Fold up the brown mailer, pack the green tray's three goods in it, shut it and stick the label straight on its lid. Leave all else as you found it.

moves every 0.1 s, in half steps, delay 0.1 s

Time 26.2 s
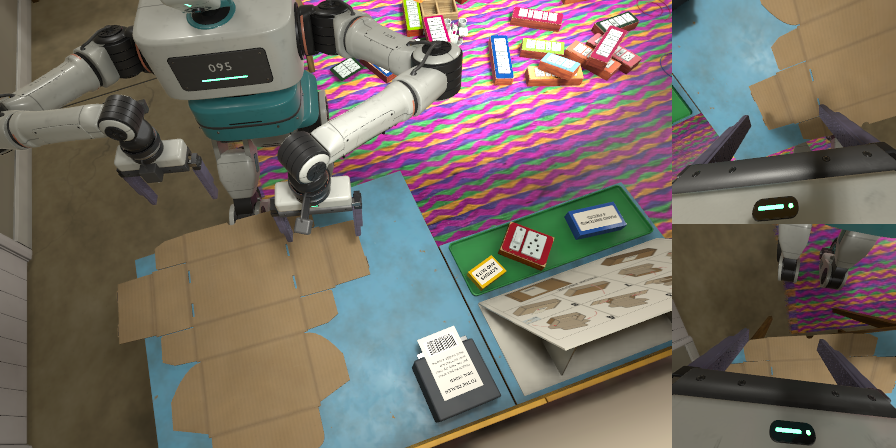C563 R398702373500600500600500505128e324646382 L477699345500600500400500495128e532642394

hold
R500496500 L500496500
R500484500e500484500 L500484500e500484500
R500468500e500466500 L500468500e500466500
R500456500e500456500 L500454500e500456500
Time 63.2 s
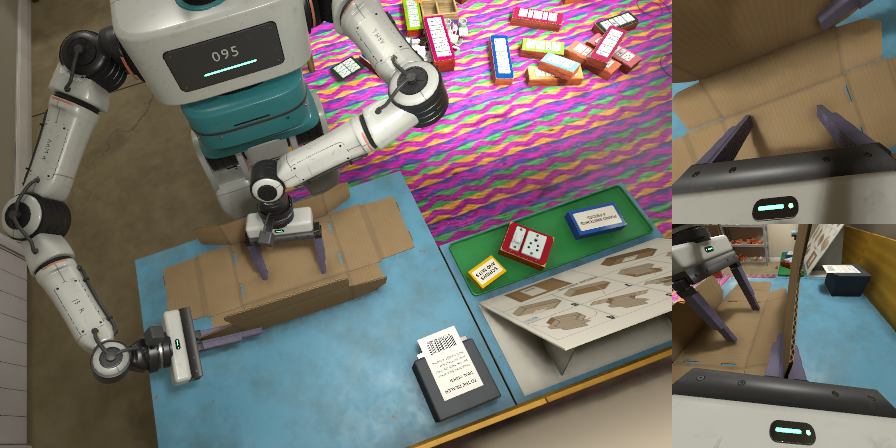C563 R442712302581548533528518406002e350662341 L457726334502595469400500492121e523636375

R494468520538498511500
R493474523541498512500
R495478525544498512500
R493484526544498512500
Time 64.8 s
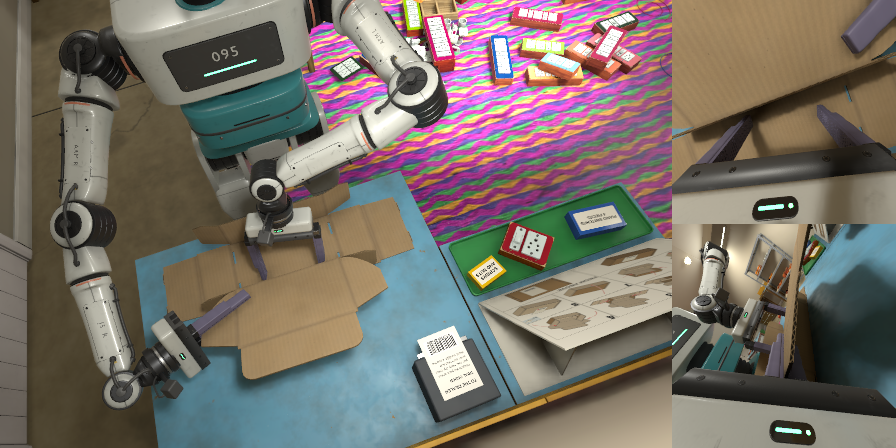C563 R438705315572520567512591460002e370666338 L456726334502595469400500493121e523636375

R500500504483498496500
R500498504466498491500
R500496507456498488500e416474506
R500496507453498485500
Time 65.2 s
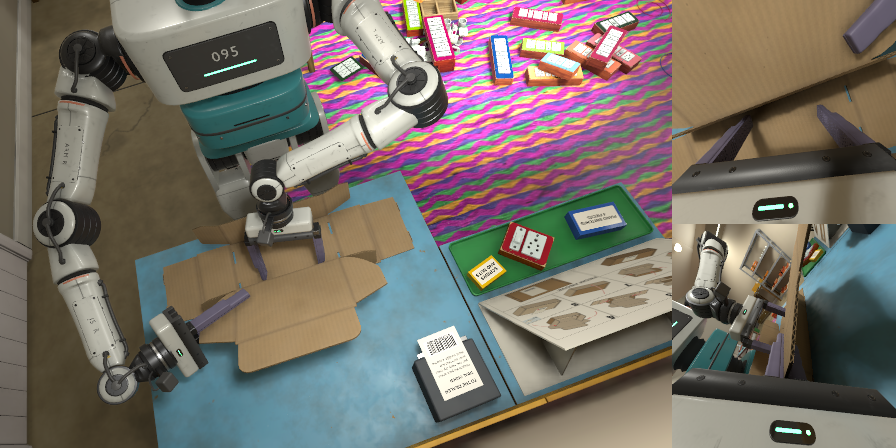C563 R438704316573528562516582445002e356662339 L456726334502595469400500493121e523636375

R497496507451498486500
R497498507451498486500
R497500507453498485500
R494500506453498485500
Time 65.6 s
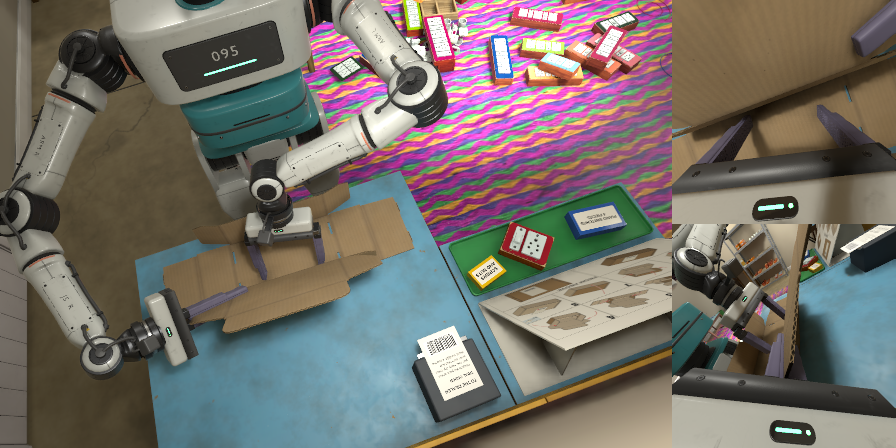C563 R437703317577541549523553418003e340658344 L456726334502595469400500493121e523636375

R494502506451498486500
R495502508451498486500
R495504508454498487500
R494504506459498488500
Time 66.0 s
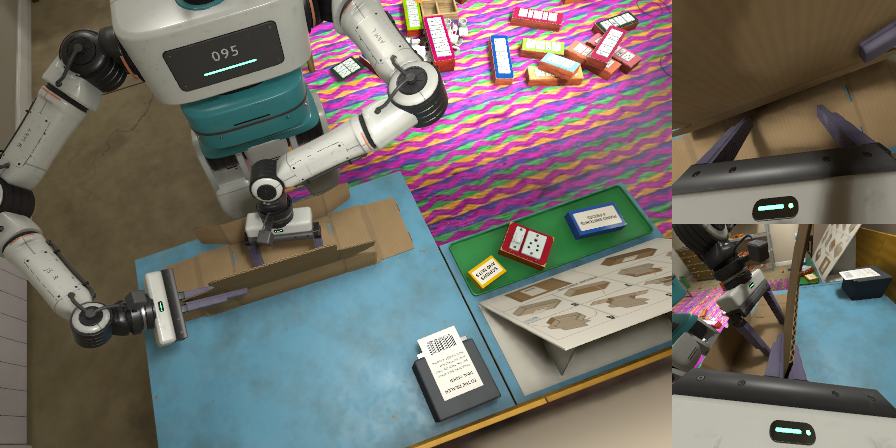C563 R437702319582548532527517405003e329657351 L456726334502595469400500493121e523636375

R497504502474498493500
R497504499
hold
R496504498500500500500
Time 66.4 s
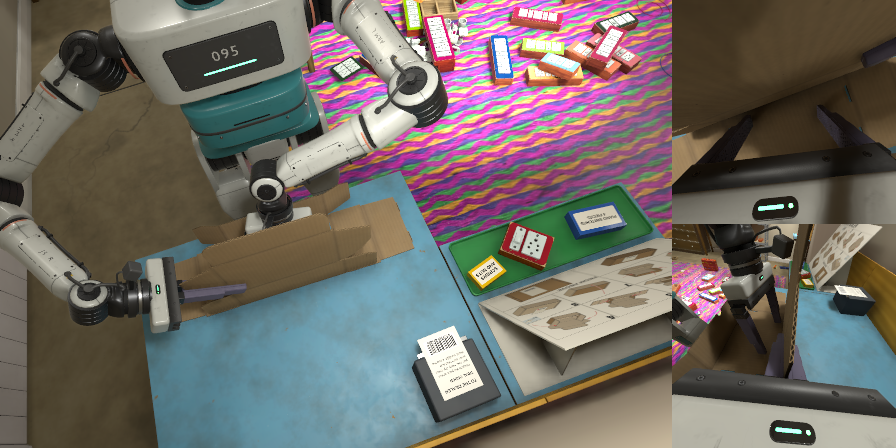C563 R437701320584548525528500404003e326657353 L456726334502595469400500493121e522636375

hold
hold
R501502497
hold
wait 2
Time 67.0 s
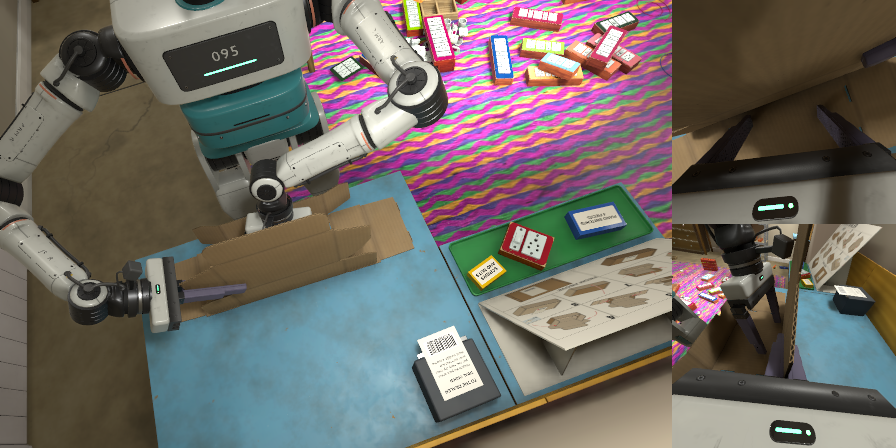C563 R437701320584548524528500404003e325657353 L456726334502595469400500493121e523636375

R499502498500500500515
hold
hold
hold
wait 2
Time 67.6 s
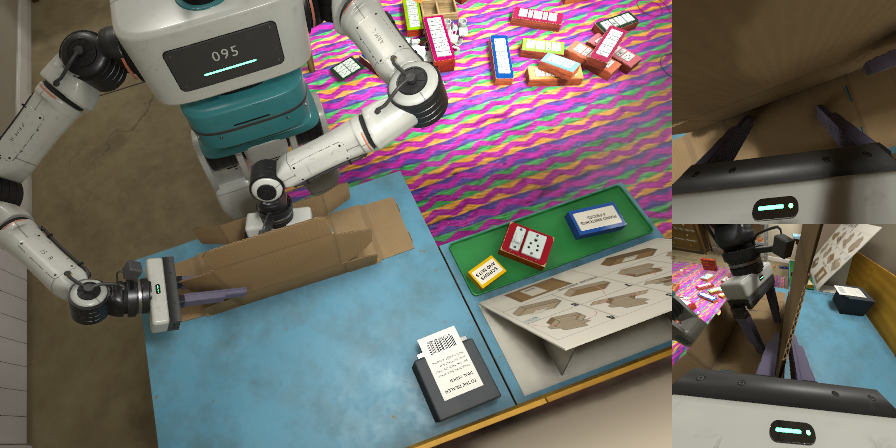C563 R437701320584548524528500404018e325657353 L456726334502595469400500493121e523636375

hold
R498512501501496502500
R496526505500490504500
R497536507499490506500
R500540504499494506500
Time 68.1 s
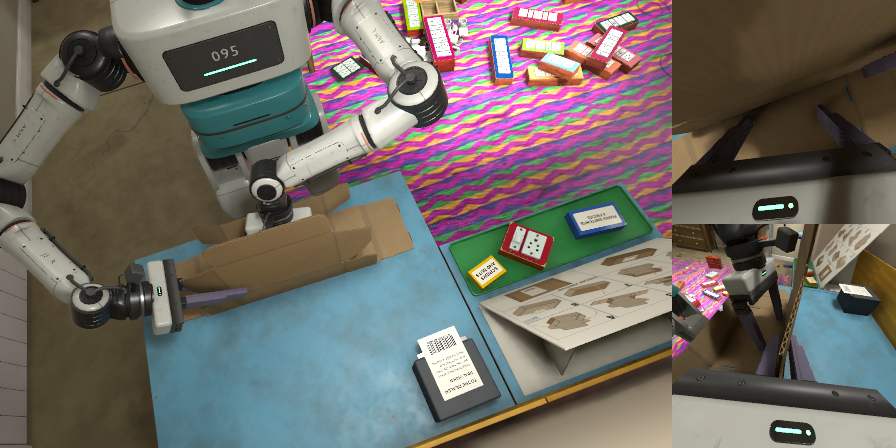C563 R436705320582550528532499405018e327658352 L456726334502595469400500493121e523636375

R501542502500498504500
R503542501500500504500
R502542496500504504500
R503538493499508503500
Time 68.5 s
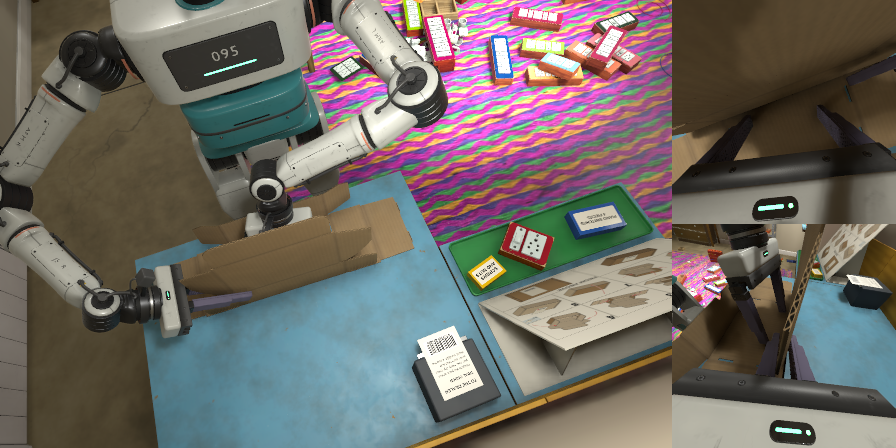C563 R437713320581552527532500405018e329660352 L456726334502595469400500493121e523636375

R501528494499508503500
R501514497
hold
hold
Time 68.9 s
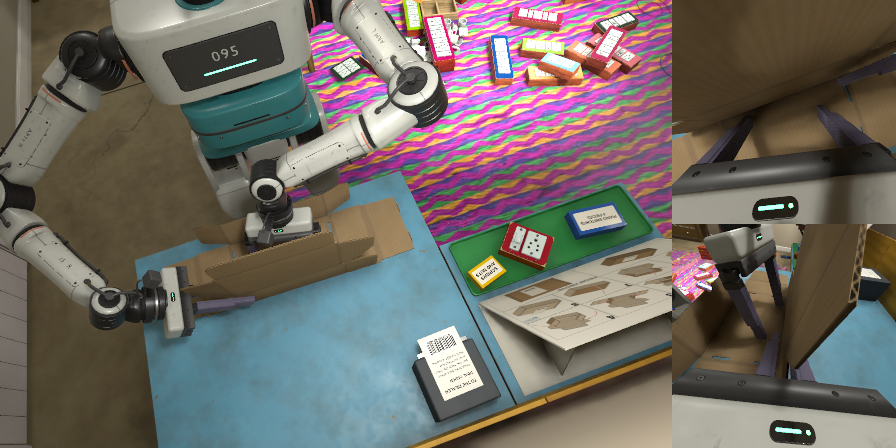C563 R437716319581553524528500404018e328661352 L456726334502595469400500493121e523636375

R500504500502500499494
hold
hold
hold
hold
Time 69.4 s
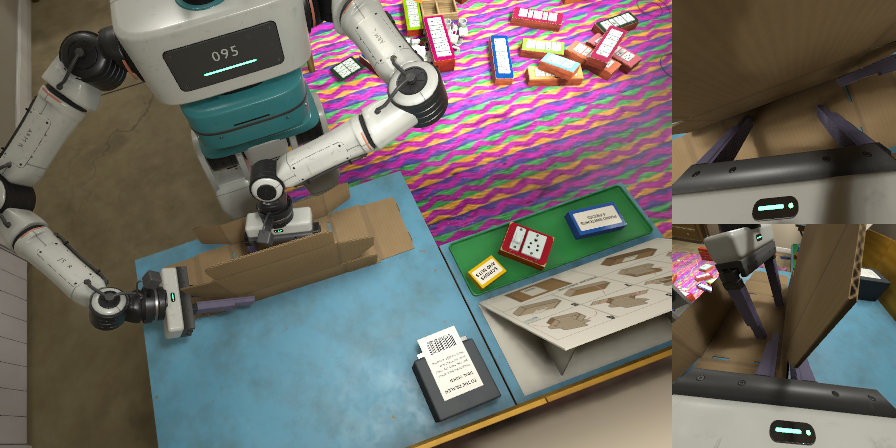C563 R437716320582553524528500404012e328661353 L456726334502595469400500493121e523636375

R500504500500500500496
hold
R500504500500500500497
hold
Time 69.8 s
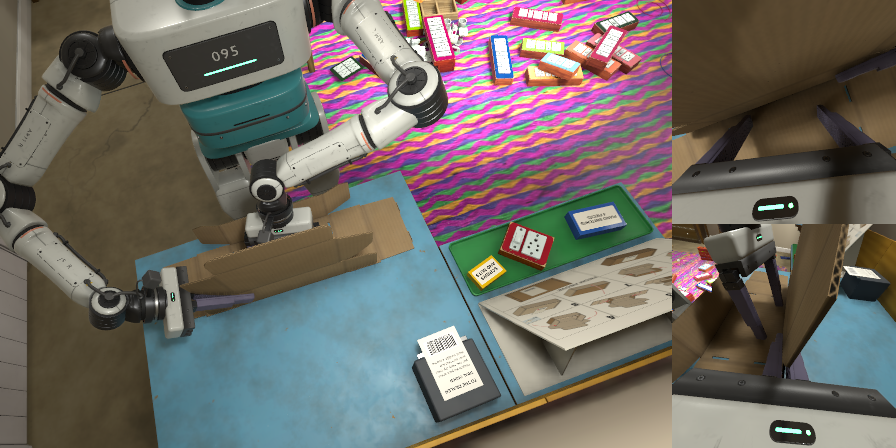C563 R437716320582553523528500404003e328661353 L456726334502595469400500493121e523636375

hold
hold
R500504500501500502497
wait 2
R500504500500500500504 L510508505500488500493
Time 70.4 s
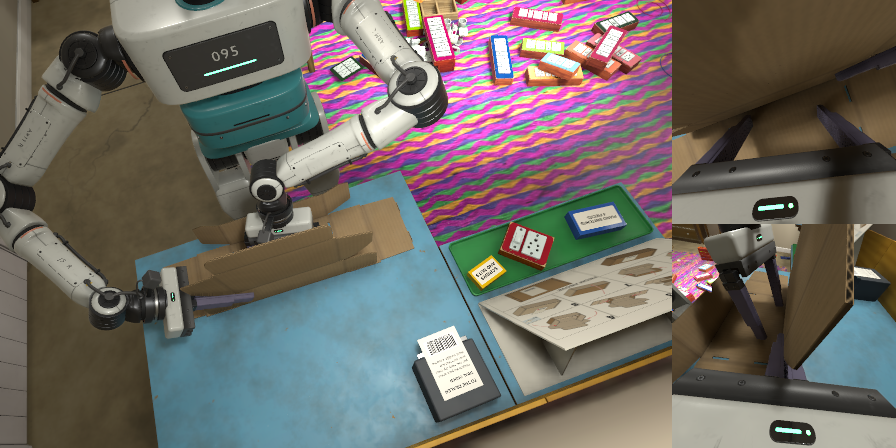C563 R437716320582553524528500404002e328661353 L456726334502595469400500493121e523636375

L516492511501476502500
L526474519502468506500
R499504498498500501500 L531458523500470514500
L541462526498478527493
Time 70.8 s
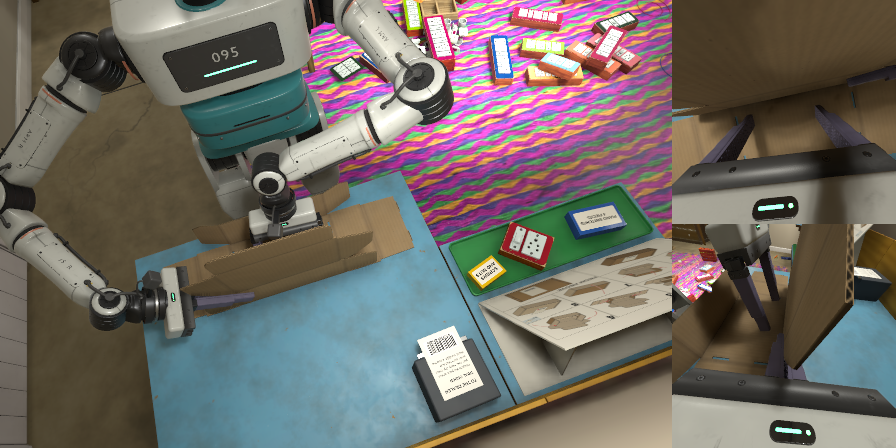C563 R437716320581553524528500404002e328661353 L462721338503595470404495473114e528634378

L550470530499484539500
L554474532498488544493
L548474531498490544500
L538478523498492534493
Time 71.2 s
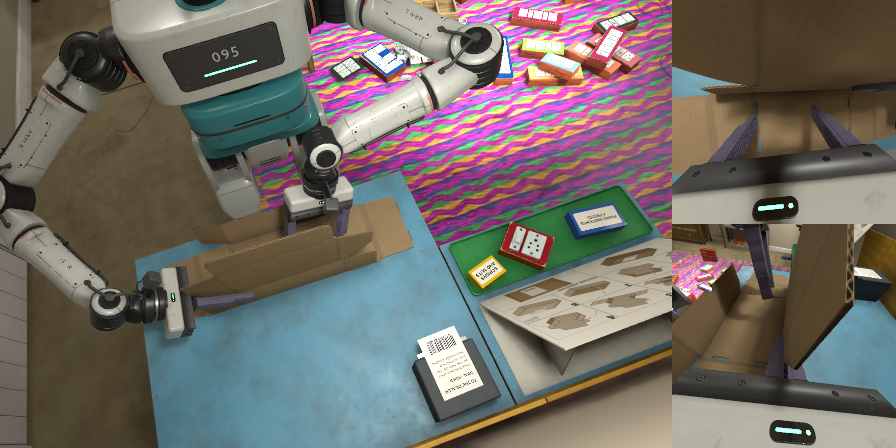C563 R437716320581553524528501404002e328661353 L472715345477591467414465464100e553637401

L533486514499494524500
L544498505502498522493
L564508500507500522500
L589512495510498527493
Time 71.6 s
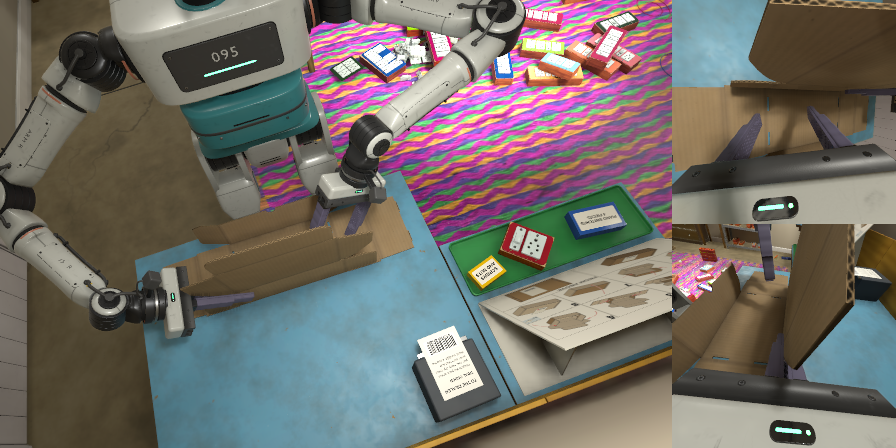C563 R437716320581553524528501404002e328661353 L483714347461586467422450461086e563639419

L606512494510498534500
L607512493509498532493
L592510488508500528500
L559506469507502519493
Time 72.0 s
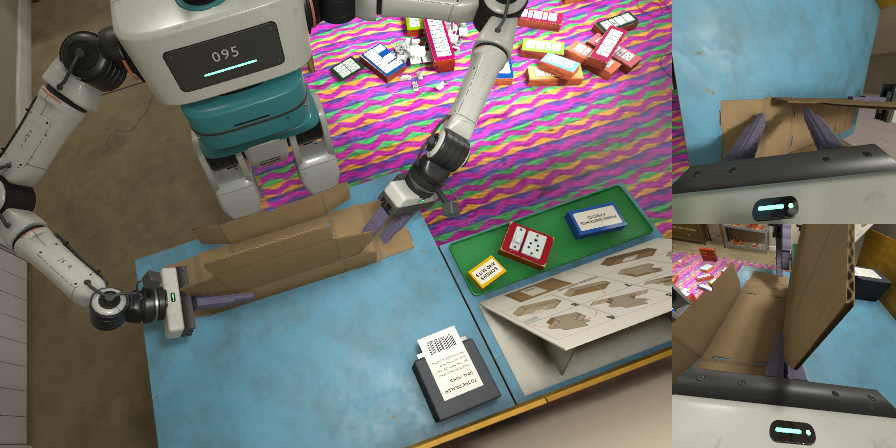C563 R437716320581553524528500404002e328661353 L505716345442577472437436456072e566644433

L528504451505504511500
L507506434505506504493e480510428
L496506427506504501500e473504417
L471506447504502500493
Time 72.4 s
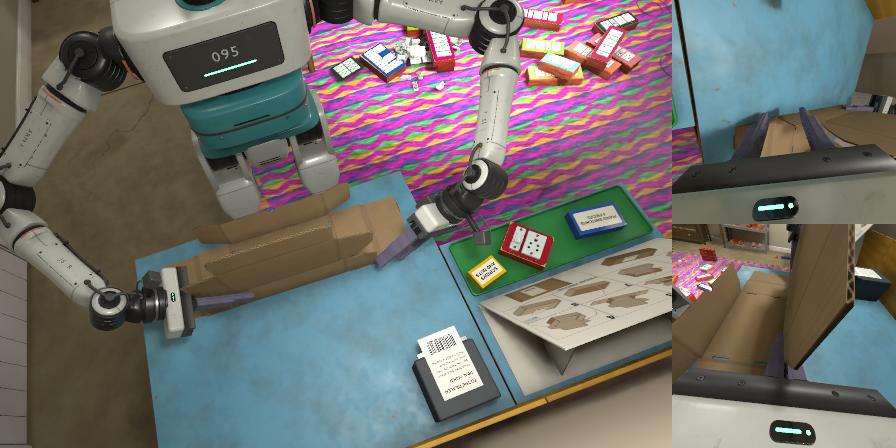C563 R437716320581553524528500404002e328661353 L509717332437574477439434455058e562646419

L451506479
L455506515499498498493
L468506539496498498500
L478504562492496498493
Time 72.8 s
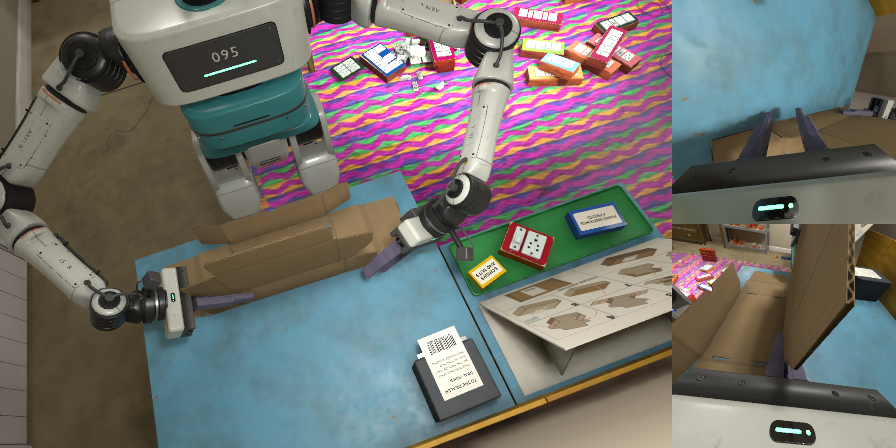C563 R437716320581553524528500404002e328661353 L500718333438575477439435455044e562646418

L475502576486494497500
L457500570482496495493
L434500552481498493500
L416498525480500491493e500486493
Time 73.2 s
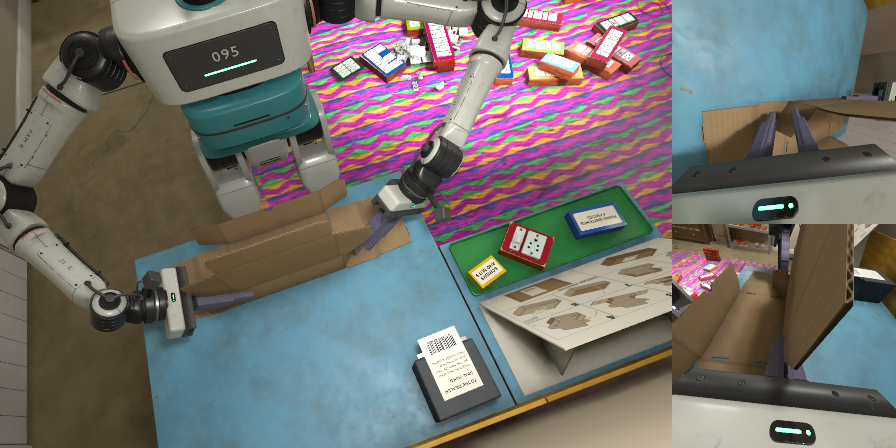C563 R437716320581553526531501405002e329662352 L491718347442574465437432461029e566644432

L408494502480504491500e493490459
L418492469479508490493
L436494441479508490500
L465494430486506493494
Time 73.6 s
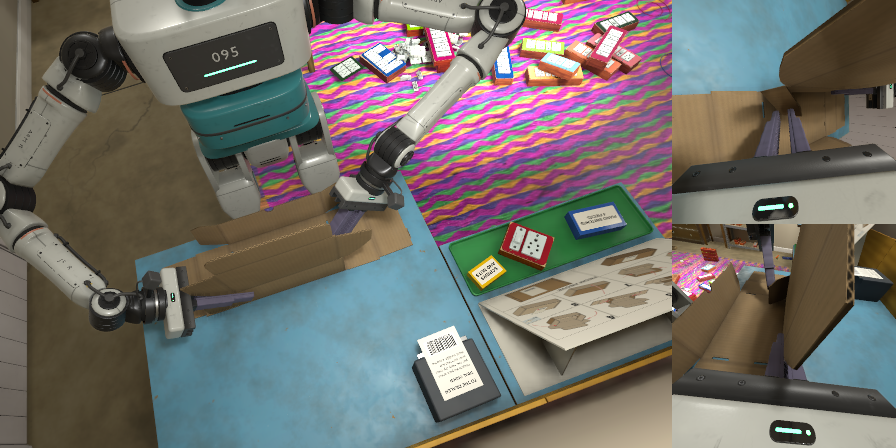C563 R437716320581553525529501404002e328661353 L473717342446572456431432475015e562644419

L490494435492504495500
L500494460494502499497
L503498486497500499500
L512498523505496504500
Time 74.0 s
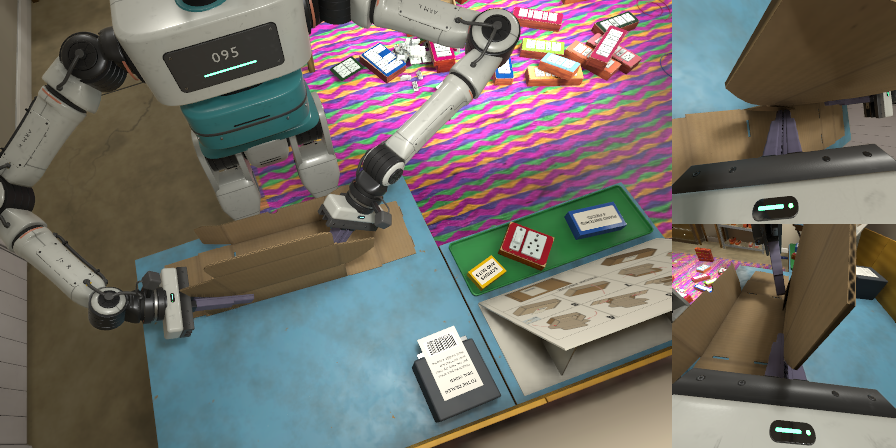C563 R437716319582552522526500403002e328661353 L472716333446571455429433479000e560644413

L524498556514492507500
L547502570521492510500
L564502566525492513500
L571502573529492512500
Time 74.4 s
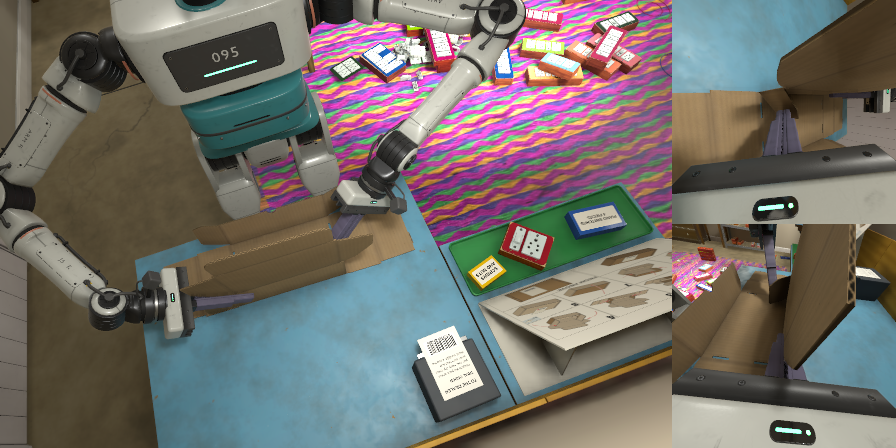C563 R437716319582553524528500404002e328661353 L481716346444573461436432465001e565643427

L570504588531494511500
L566504603533494510500
L561506613534494509500
L545508607528496506500
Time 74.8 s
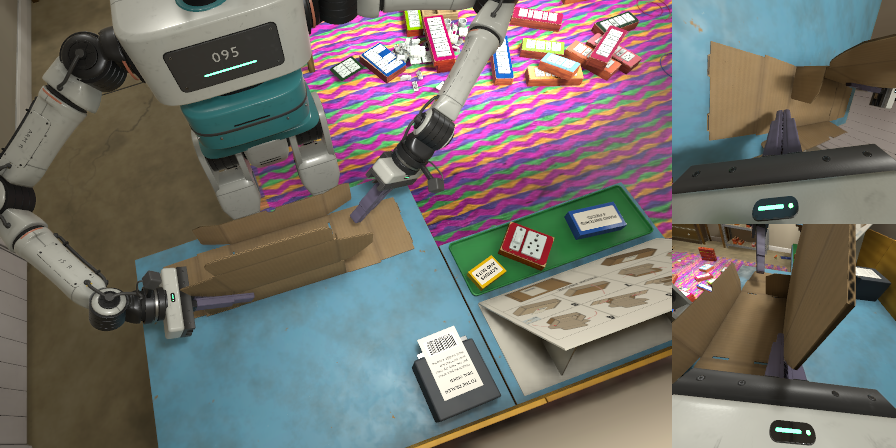C563 R437716319581553524528500404002e328661353 L495717368439576475443437446001e567641449

L524512594522498505500
L492520588515502502500
L464526585510504501500
L444522557
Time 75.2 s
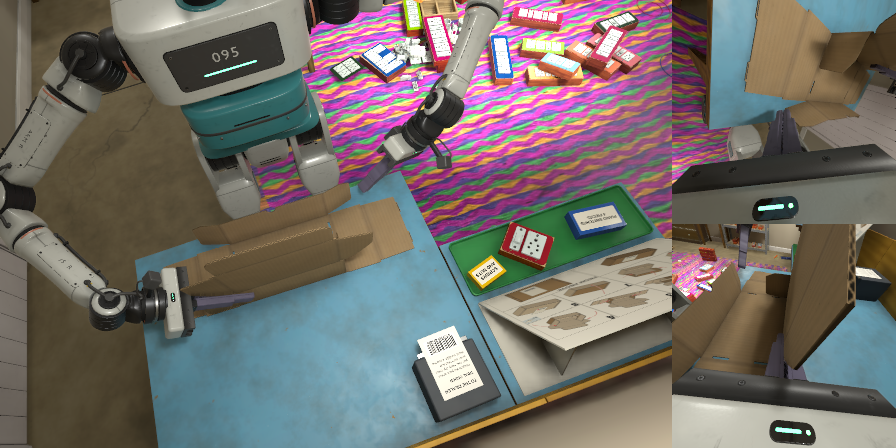C563 R437716320582553524528500404002e328661353 L495720388438577484445443440001e566640461

L436516522
L445508485e508508442
L464502459498500501500
L494496454494496499500
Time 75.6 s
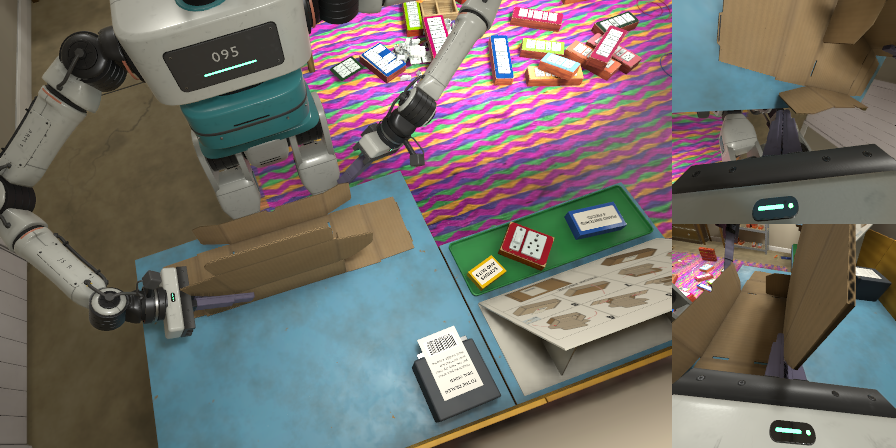C563 R437716320581553524528500404002e328661353 L483723385438576484445442440000e567642452

L519494459492494498500
L535490444492492498500
L537484424492492498500
L513484409493494497500
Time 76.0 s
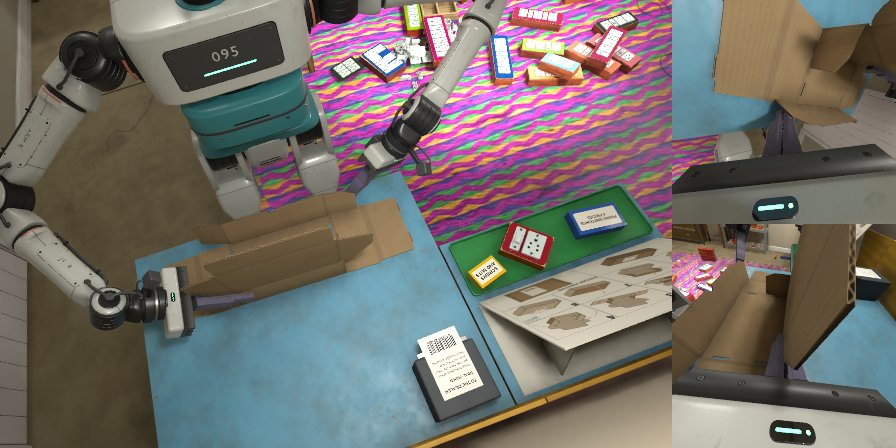C563 R437716319582553524528500404002e328661353 L489720374440576477447440440000e567642449

L482484405
L450488418500500500500e490500399
L426492440503502501500e482498398
L411496476503502501500e478500414
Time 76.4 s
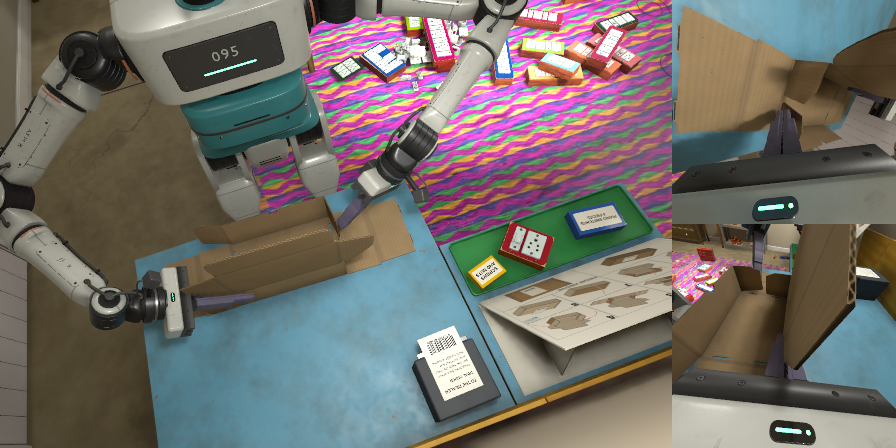C563 R437716319582553524528500404002e328661353 L480718357440577477446440440000e565642427

L408502509503502501500e478502433
L424506534504504502500e485502458
L448506548505504504500e494500483
L473504536e499502498
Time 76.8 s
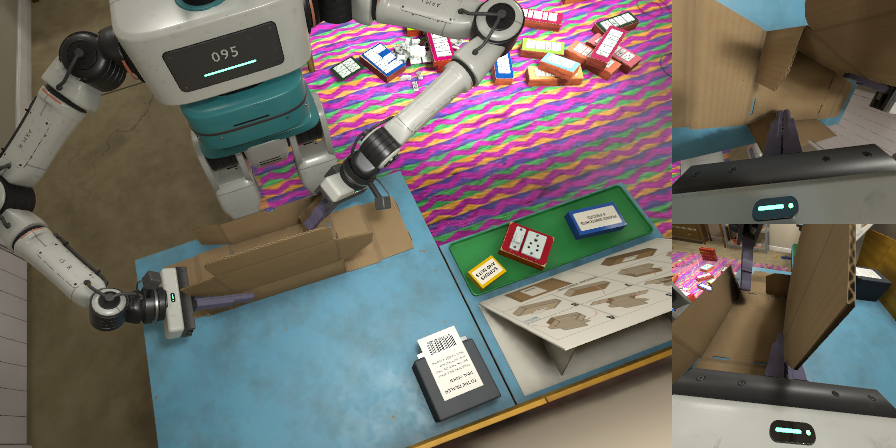C563 R437716320581553525529500404002e328661352 L463719363438577482446442440001e562642417

L493500514500502500500
L517492494498500497500
L540482481497498495500
R501504497 L565478480495500489500
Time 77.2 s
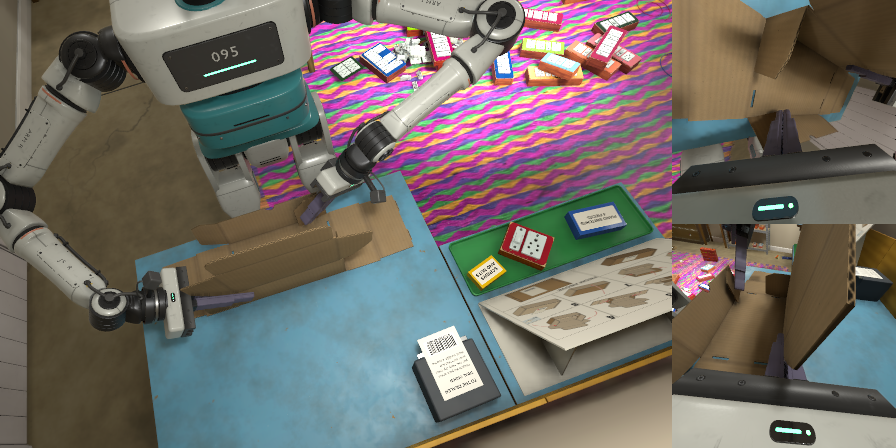C563 R437716320581553525529501404002e328661352 L466717362440578480445442440000e563641420

L581480486495504482500
L576488496495508482500
L558496506498508485500
L533500507501504490500
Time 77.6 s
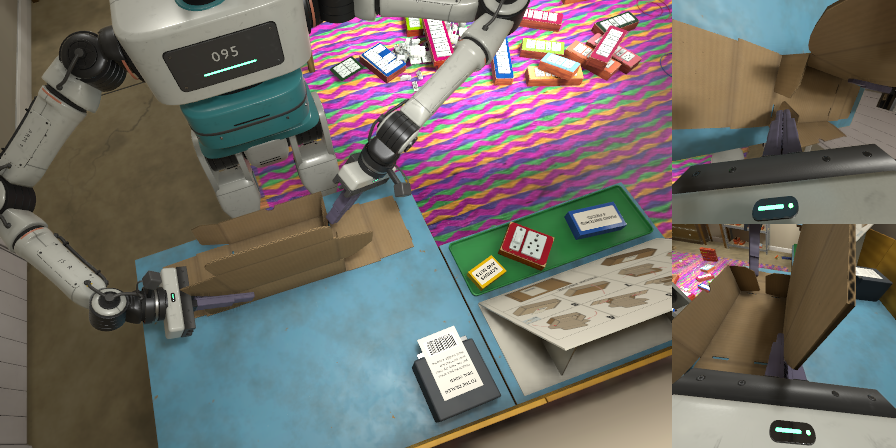C563 R437716320581553525529501404002e328661353 L483714361450584480435448445001e565638428

hold
L502502499
hold
hold
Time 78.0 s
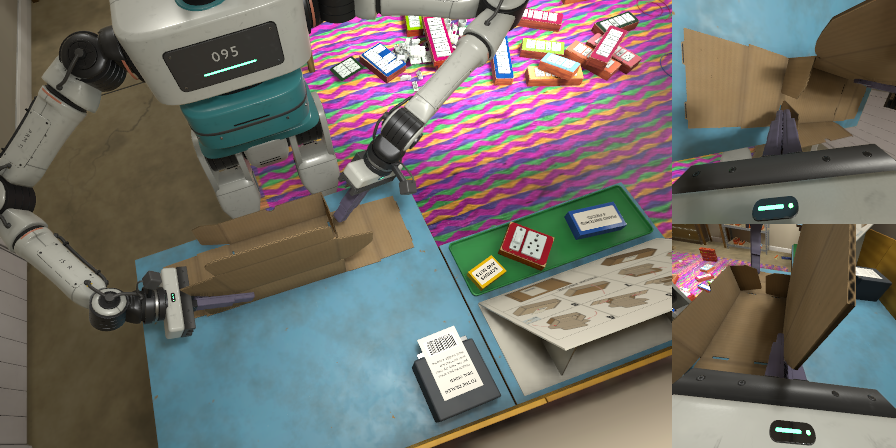C563 R437716320581553524528500404002e328661352 L484714362451585480434449445001e565638429

L525502498501508490500
L554504496503516479500
Re498500501 L583506497507522470500e497478488
L604512500508526461500e497474488
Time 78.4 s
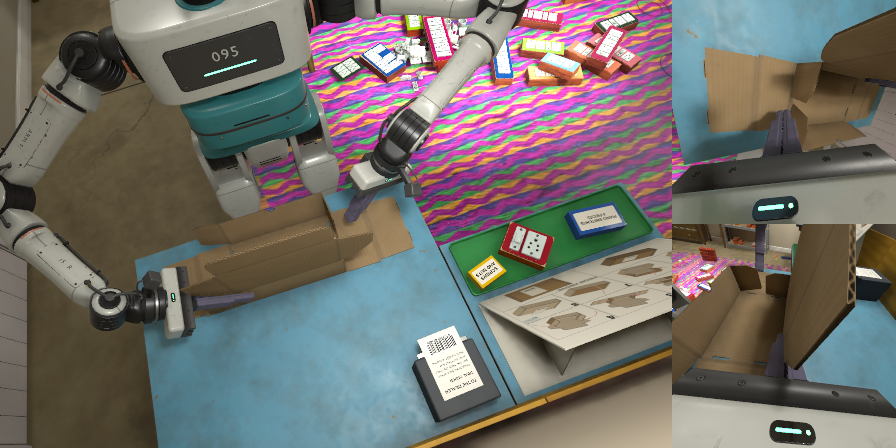C563 R437716320581553524528500404002e328661352 L495715361461591487422460451001e565635428

L617518508507528455500e496480490
L619522519509528454500e500488500
L603522520507522462500e499492498
L576524515505516471500
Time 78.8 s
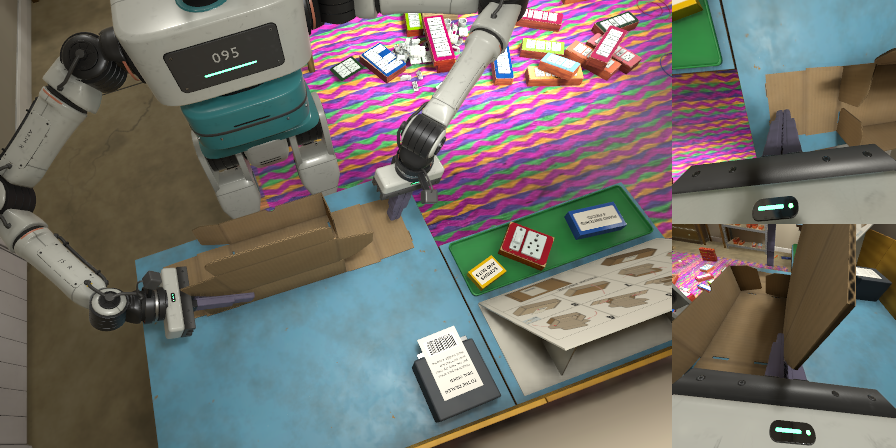C563 R437716320581553524528500404002e328661352 L519719364489599497406489467001e565632427

L544528510504510481500
L517534504
L503534501500502496500
L496532498
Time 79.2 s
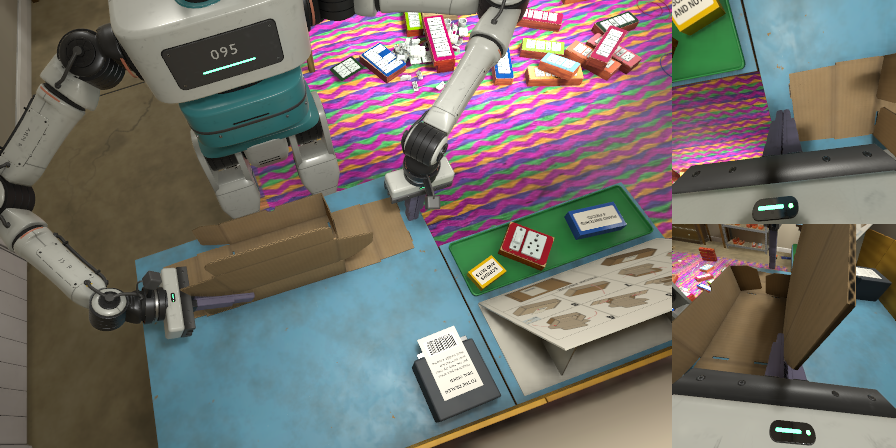C563 R437716320581553524528500404002e329660352 L525726366498600499404498472001e565633426

L496518498500500500500
L497506499
L491500496
L482500495
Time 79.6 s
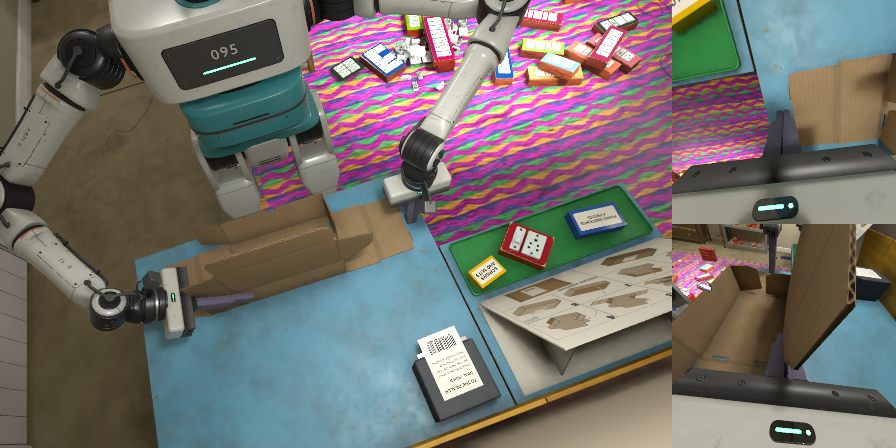C563 R437716319581553524528500404002e329661353 L523728365498600500404498472001e564634424

L480500494
L480500494499500503500
L482500495497496514500
L485498495492494529500
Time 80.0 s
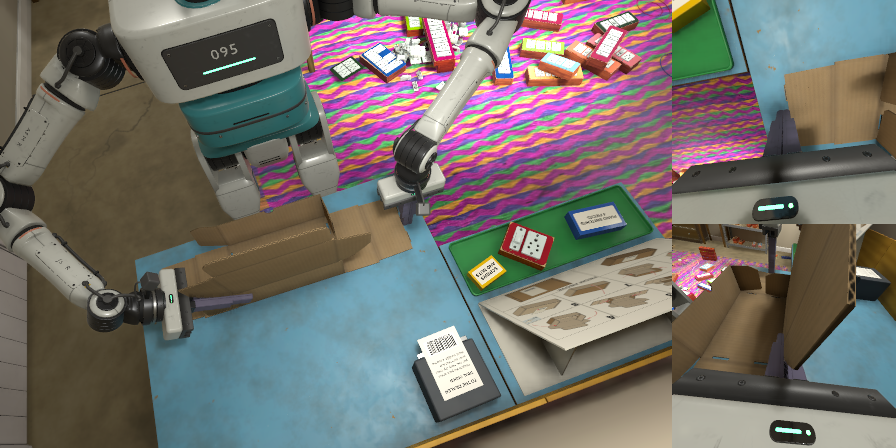C563 R436716319581553524528500404002e328660353 L521728365496600499405496470000e564635423

L488498496490492540500
L488496496489490545500
L488496496492486548500
L488494496496482545500
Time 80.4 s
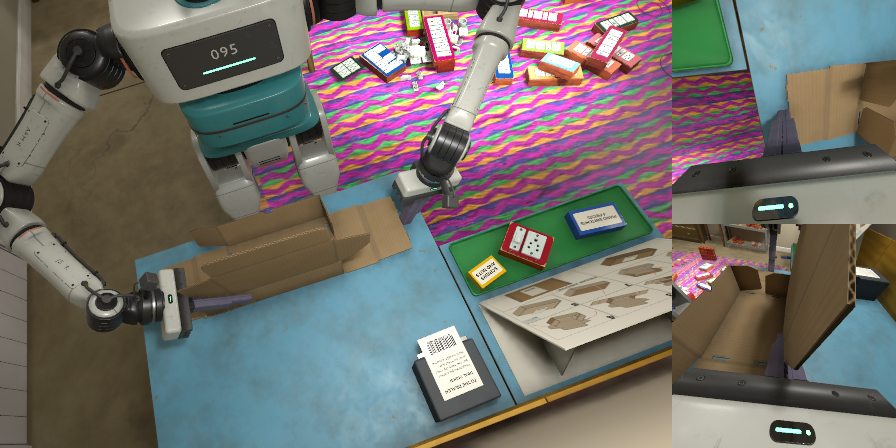C563 R436716319581553524528500404002e328660353 L521727365467594491413466464000e567638437

L488494496498478544500
L488494496501476542500
L490494495503478541500
L490494492504476540500
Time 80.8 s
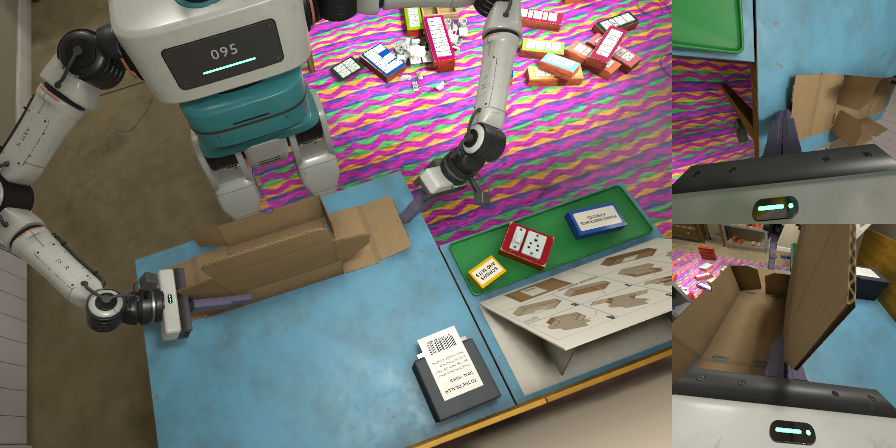C563 R435716319581553524528500404002e328660353 L520726365442580485434443452000e567641443

L484494486518464536500
L478494481537452531500
L473494477548446531500
L469496474552446533500
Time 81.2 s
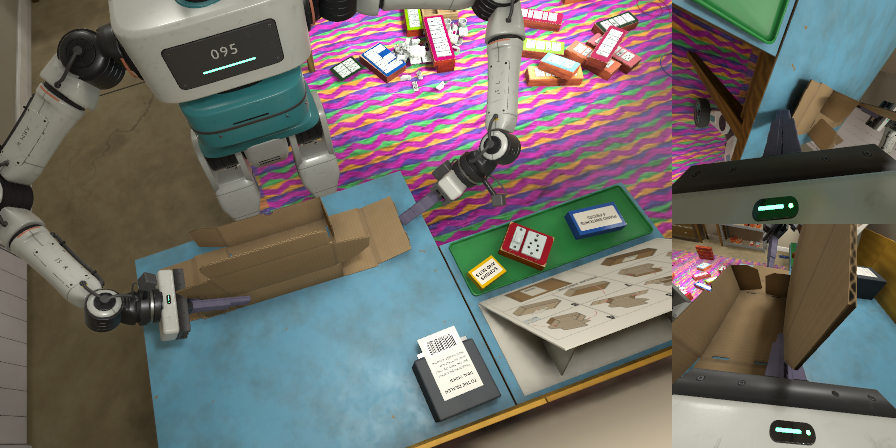C563 R436716319582553524528500404002e328660353 L517724362430568480469446422000e567643442

L483502480554448537500e498506475
L489500483555450538500e497508473
L492498484551454536500e497510481
L490500488545460533500
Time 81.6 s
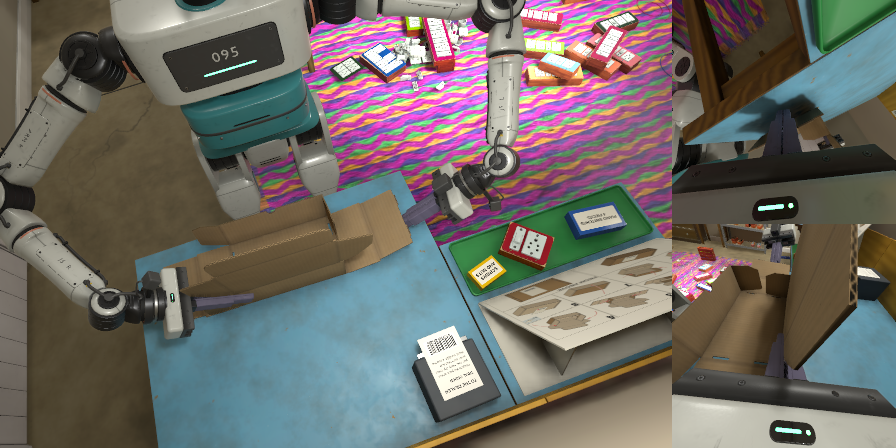C563 R437716319582553524528500404002e328661353 L514725358420556478513481403000e566645436

L478500495528474522500
L465502508514490510500
L455502515506496506500
L449502516505498504500
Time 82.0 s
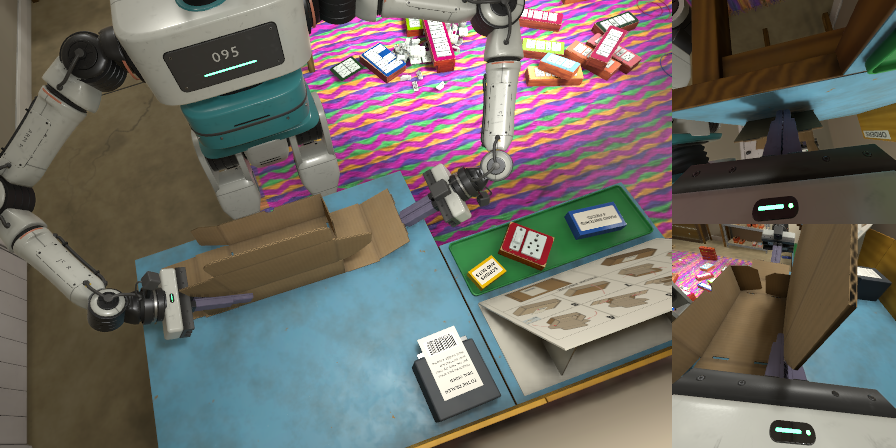C563 R435716319581553525529500404002e328661353 L509725359418550474528497404001e566647437

L445500514503500505500
L443498511500506504500
L449490502487516499500
L456478490470528491500
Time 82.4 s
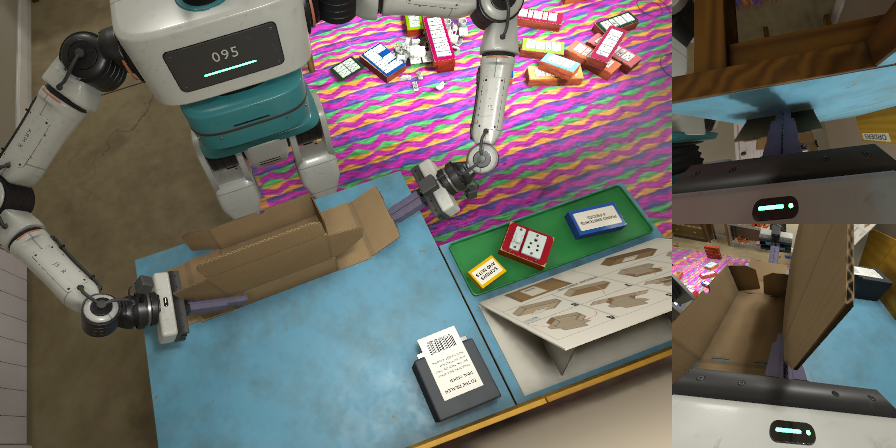C563 R436716319581553526530500405003e329661352 L501724361417550474527494404001e566646439

L482476483453536478500
L485468484441542474500
L480468487437544472500e502482499
L477468491437546472500
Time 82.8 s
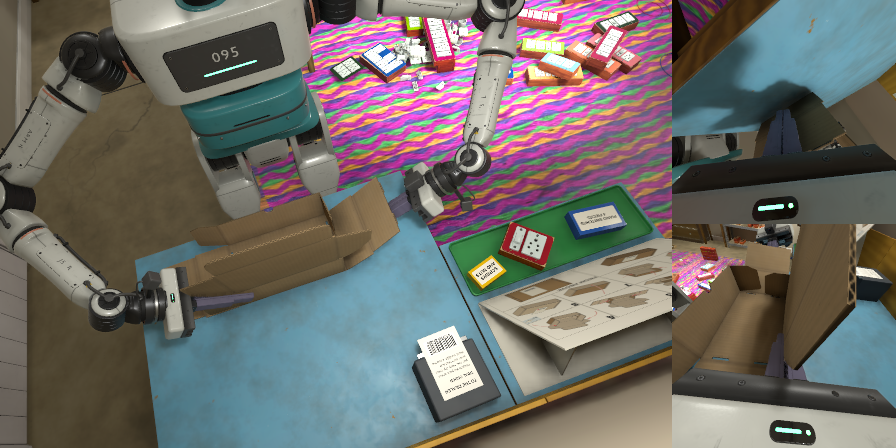C563 R437716320581553525529500404002e328661352 L497718358420555476494454411000e567644438

L473470491439548472500
L470474493442548473500
L469478492441548474500
L467480490443548477500
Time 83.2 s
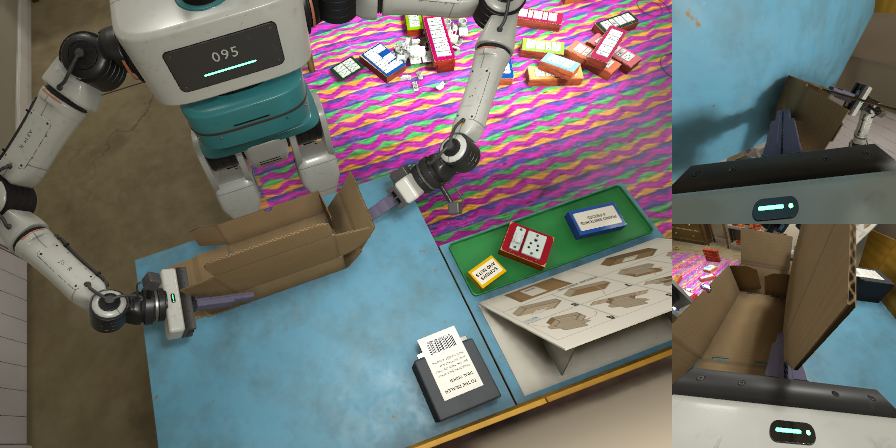C563 R437716320581552526530501405002e329661352 L491712356425562477455426450000e566643436

L471484492455540481500
L478488495468528487500
L488492496481516493500
hold
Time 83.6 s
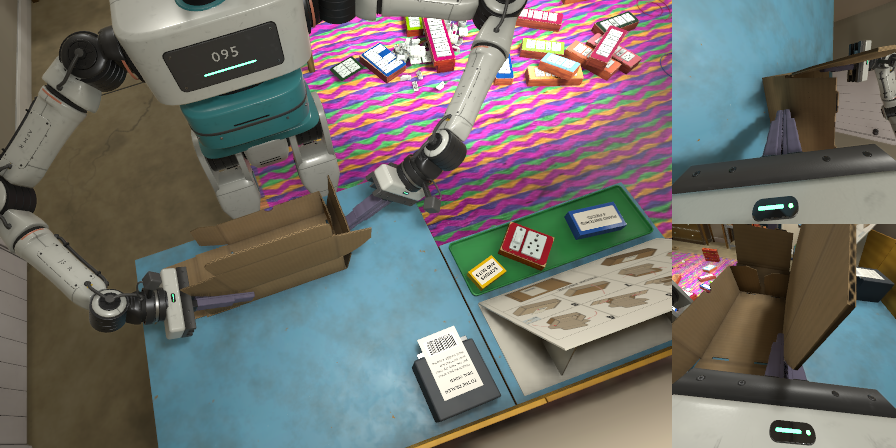C563 R437716320581553525530501404002e329661352 L486710354427564478438424482000e566643434

hold
L500500500
L500500500501500502540
L500500500501500502540
L500500500500500500540
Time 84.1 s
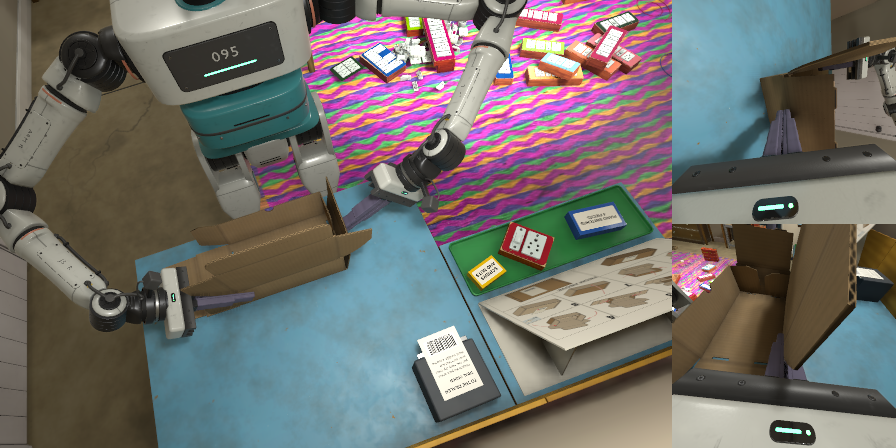C563 R437716320581553525529501404002e329661352 L486709354426564478438423482000e566643434

L500500500500500500540
L500500500500500500540
L499500498500500500532
hold
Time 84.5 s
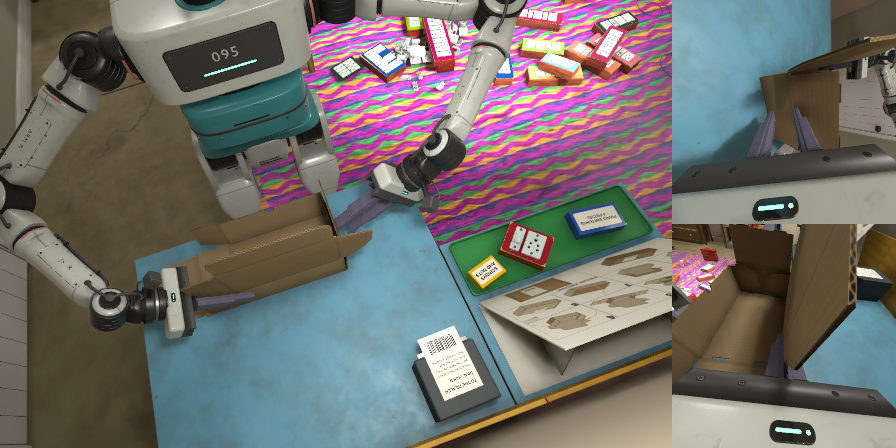C563 R437716320581553525529501404002e328661352 L486709354427564478438423482040e566643434

hold
L500500500
hold
L494500499
